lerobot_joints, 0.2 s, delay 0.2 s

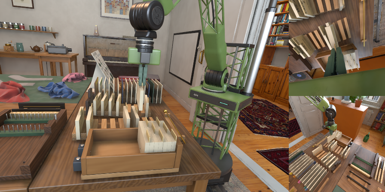R joints -5 34 98 0 48 -50, 852 63 191, 0 -1 -100, -82 58 0, 2. Torso joints 577. Base. Camera 1241 493 346, -65 -69 -31, -74 67 7
{"j1.pos": -4.7, "j2.pos": 33.7, "j3.pos": 98.1, "j4.pos": -0.5, "j5.pos": 48.3, "j6.pos": -49.9, "grip.pos": 2, "t1.pos": 576.8, "forward.pos": 0.0, "left.pos": 0.0, "turn_left.pos": 0.0}

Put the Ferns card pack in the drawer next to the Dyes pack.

{"j1.pos": -9.3, "j2.pos": 39.2, "j3.pos": 86.1, "j4.pos": 0.0, "j5.pos": 54.6, "j6.pos": -47.6, "grip.pos": 0, "t1.pos": 576.8, "forward.pos": 0.0, "left.pos": 0.0, "turn_left.pos": 0.0}
